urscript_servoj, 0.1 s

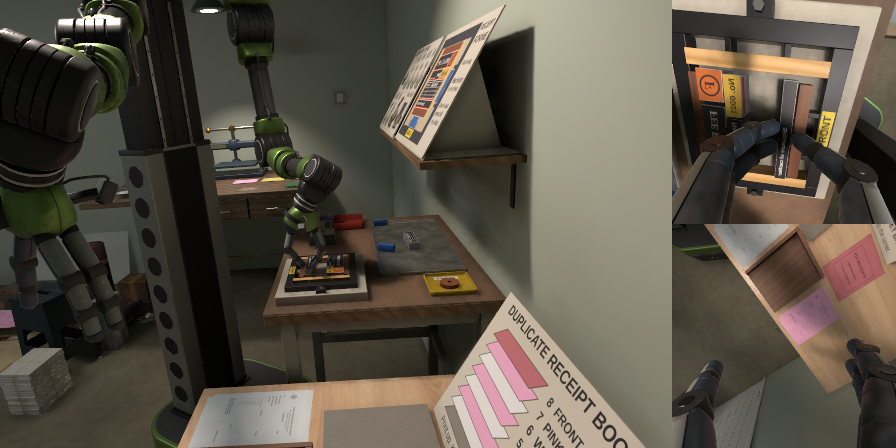R joints 42 64 23 -28 -116 -47, 529 -683 272, 0 0 -100, 100 0 0, 126, tips 0 -75 146, 12 74 147, -12 74 147. L joints -32 7 84 33 -107 68, 391 -30 59, 5 5 -100, -86 -50 -6, 13, tips 0 17 144, 12 -13 147, -12 -13 146. Torso joints 747. Base. Camera 1013 -891 473, -50 82 -29, 86 50 -7
servoj([0.7265, 1.1131, 0.3947, -0.4930, -2.0167, -0.8250]) # right
rq_move(0) # right
set_thumb([0.000, -0.075, 0.146]) # right
set_index([0.012, 0.074, 0.147]) # right
set_middle([-0.012, 0.074, 0.147]) # right
servoj([-0.5590, 0.1141, 1.4696, 0.5717, -1.8721, 1.1864]) # left
rq_move(228) # left
set_thumb([0.000, 0.017, 0.144]) # left
set_index([0.012, -0.013, 0.147]) # left
set_middle([-0.012, -0.013, 0.146]) # left
set_torso([0.747])
set_base([0.000, 0.000, 0.0000])

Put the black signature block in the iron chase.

servoj([0.7265, 1.1123, 0.3968, -0.4933, -2.0178, -0.8256]) # right
servoj([-0.5599, 0.1113, 1.4965, 0.5755, -1.8919, 1.2007]) # left
rq_move(225) # left
set_thumb([0.000, 0.018, 0.145]) # left
set_index([0.012, -0.015, 0.147]) # left
set_middle([-0.012, -0.014, 0.146]) # left
set_base([0.000, 0.000, -0.0004])
